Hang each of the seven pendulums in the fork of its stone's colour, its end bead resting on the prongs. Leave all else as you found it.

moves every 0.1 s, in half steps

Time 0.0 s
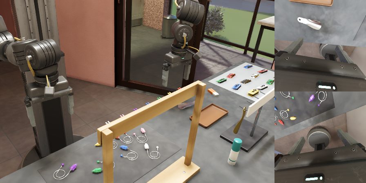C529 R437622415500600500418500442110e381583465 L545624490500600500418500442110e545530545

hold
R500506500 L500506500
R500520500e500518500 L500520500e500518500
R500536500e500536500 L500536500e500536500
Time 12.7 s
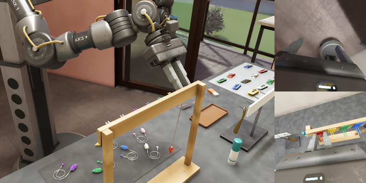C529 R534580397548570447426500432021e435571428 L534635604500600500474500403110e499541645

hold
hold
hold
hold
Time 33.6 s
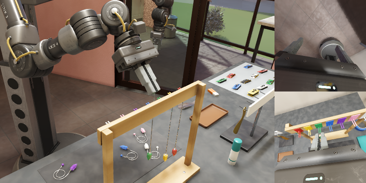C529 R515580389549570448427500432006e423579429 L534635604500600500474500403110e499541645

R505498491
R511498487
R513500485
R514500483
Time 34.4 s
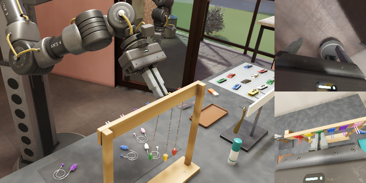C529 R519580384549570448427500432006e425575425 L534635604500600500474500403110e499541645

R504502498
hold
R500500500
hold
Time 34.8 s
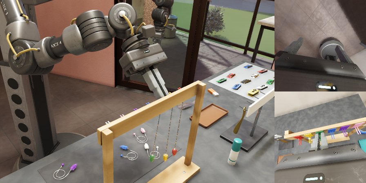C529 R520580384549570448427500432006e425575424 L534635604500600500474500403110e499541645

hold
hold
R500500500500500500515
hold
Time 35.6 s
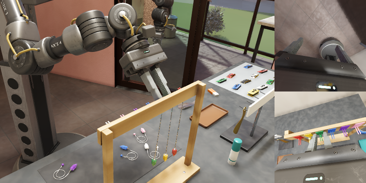C529 R520580384549570448427500432021e425575424 L534635604500600500474500403110e499541645

hold
hold
hold
hold
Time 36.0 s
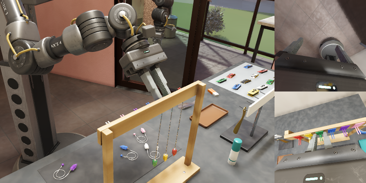C529 R520580384549570448427500432021e425575424 L534635604500600500474500403110e499541645

R493498507
R484498518
R471498531
R465498537500498502500
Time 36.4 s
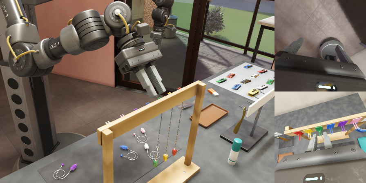C529 R516580388549570448427500432021e424577427 L534635604500600500474500403110e499541645

R467510533500496504500
R474528524503492510500
R478554520505490516500
R478574522510488519500
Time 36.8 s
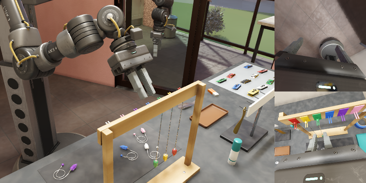C529 R510587393547575452431497427021e422583435 L534635604500600500474500403110e499541645

R472594523512486523500
R466602525514484525500
R464608527516484525500
R465608529516484525500e495516533
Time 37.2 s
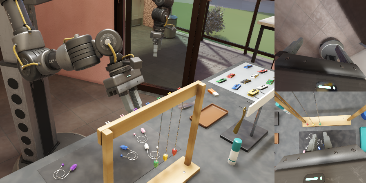C529 R504608398538586465440494420021e421588444 L534635604500600500474500403110e499541645

R466608529518484522500e496510522
R466608527518484522500e495508516
R468608527520484522500
R470604525518484522500
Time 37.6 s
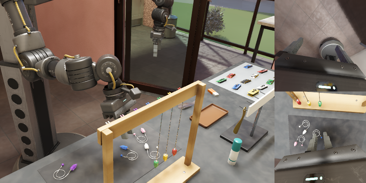C529 R497630403527594481451496413021e419590448 L534635604500600500474500403110e499541645

R476592520518486518500
R479576514513488515500
R489550507511490509500
R494532505507494505500
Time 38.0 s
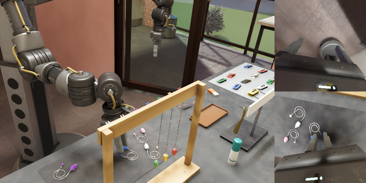C529 R494643406519598491458500409021e419589446 L534635604500600500474500403110e499541645

R498514502
hold
R500500500500498500500
R500500500
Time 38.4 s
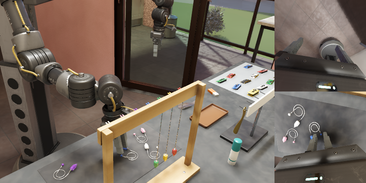C529 R494645406518598492459500409021e419589445 L534635604500600500474500403110e499541645

hold
hold
R502510500
R504520498
R502528496
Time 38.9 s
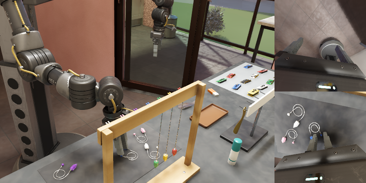C529 R494647406518598492460500409021e419589444 L534635604500600500474500403110e499541645

R502528496500502500500
R500524498
R500516500500500500500
R500508500
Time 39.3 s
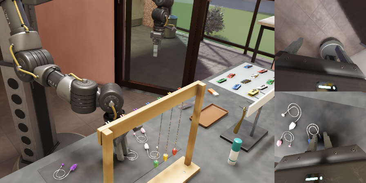C529 R495652405518598492459500409021e418588442 L534635604500600500474500403110e499541645

hold
hold
R500500500500500500479
hold
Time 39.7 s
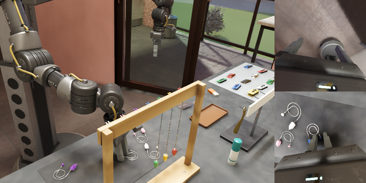C529 R495652406518598492459500409014e418588442 L534635604500600500474500403110e499541645

hold
hold
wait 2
R500490500
R500476502
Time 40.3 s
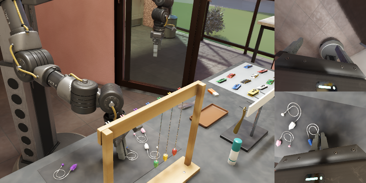C529 R495651406518598492459500409006e418588442 L534635604500600500474500403110e499541645

R503452508496502496500
R503430514491506491500
R502408522485508485500
R500394526482510482500
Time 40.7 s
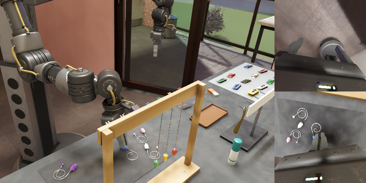C529 R495638408523596486456497410006e417591449 L534635604500600500474500403110e499541645

R503388530480512480500
R503390530480512480500
R502388526480512480500
R502388520482512478500
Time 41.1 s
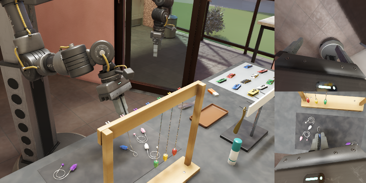C529 R495616413535589471448492415006e415595458 L534635604500600500474500403110e499541645

R503386510482512478500e505500512
R502388502482512478500e508496499
R503392492482512478500e511492487
R506398479484510477500
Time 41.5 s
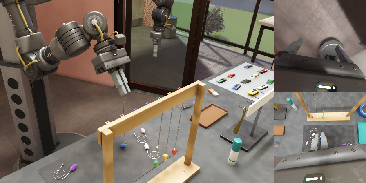C529 R496594414545578457440491420006e416594459 L534635604500600500474500403110e499541645

R513416463488510479500
R519438448493510485500
R526464429497510490500
R531484417501510492500
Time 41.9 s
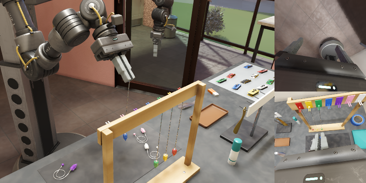C529 R499580405550570449434493425006e420590450 L534635604500600500474500403110e499541645

R530496411505510493500
R530498413505510493500
R526500427504508496500
R519500444504508496500
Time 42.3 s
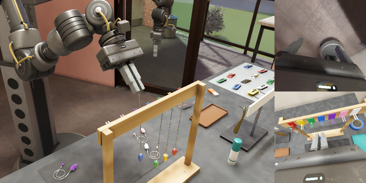C529 R505580388549570448429498430006e421584435 L534635604500600500474500403110e499541645

R513500463
R508500479502502498500
R503500490
R502498496
